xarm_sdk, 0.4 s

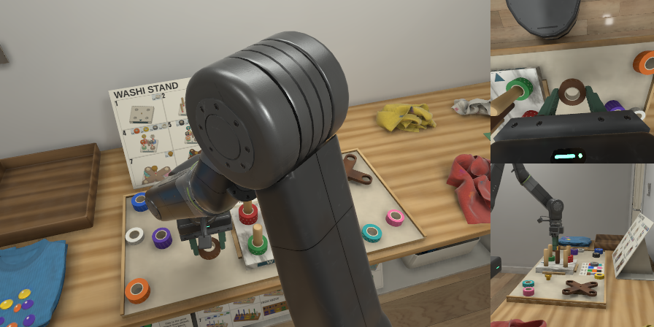R 462 171 82, 0 1 -100, 0 100 1, 51. Base. Camera 19 176 741, 72 -16 -68, -25 -97 -3
arm.set_servo_cartesian([462.4, 171.3, 82.4, 179.6, 0.2, -179.8])
arm.set_gripper_position(392)
base.move(0.0, 0.0, 0.0)

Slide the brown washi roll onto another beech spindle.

arm.set_servo_cartesian([460.0, 84.4, 152.9, 179.8, 0.1, -176.0])
arm.set_gripper_position(339)
base.move(0.0, 0.1, 0.0)
